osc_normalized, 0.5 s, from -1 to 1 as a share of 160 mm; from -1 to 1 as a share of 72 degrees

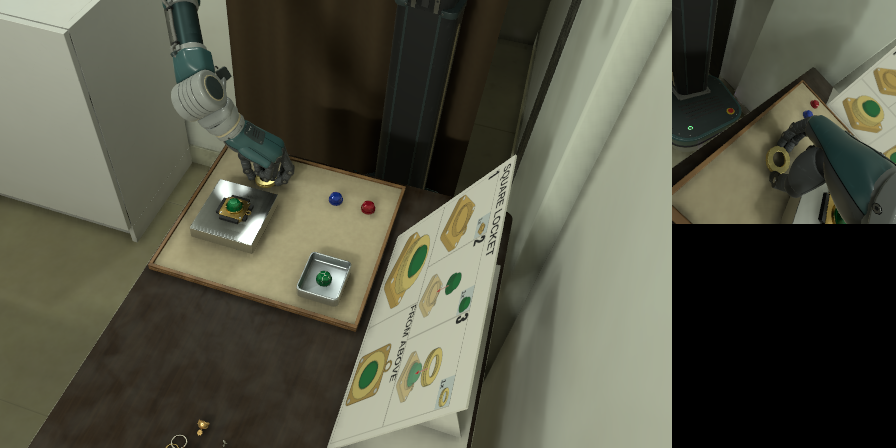R 432 -128 23, 0 -1 -100, -36 93 -1, 37, tips 15 21 124, 24 73 125, 7 73 125, -10 41 60, -21 40 54. Base. Camera 1157 337 901, -59 -25 -77, -44 90 4

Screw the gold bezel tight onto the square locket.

[-0.001, 0.005, 0.066, 0.001, 0.001, 0.021, 0.54, 0.000, 0.000, 0.000, 0.000, 0.000, 0.000, 0.000, 0.000, 0.000, 0.000, 0.000, 0.000, 0.000, 0.000, 0.000, 0.000, 0.000, 0.000]
